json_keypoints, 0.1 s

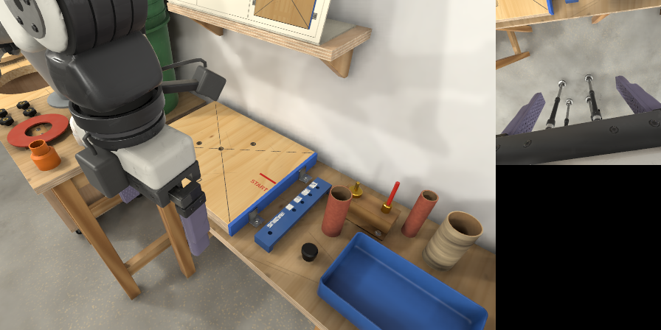R 539 -135 271, 0 0 -100, 0 -100 0, 110. Base. Camera 440 -345 534, 57 46 -68, 61 -79 -3
{"arm": {"points": [538.7, -135.3, 390.9, 538.7, -70.3, 270.9, 538.6, -200.3, 270.9]}, "base": [0.0, 0.0, 0.000]}

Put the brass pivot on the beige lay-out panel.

{"arm": {"points": [542.0, -137.1, 389.4, 543.1, -71.8, 269.5, 543.0, -201.8, 269.3]}}
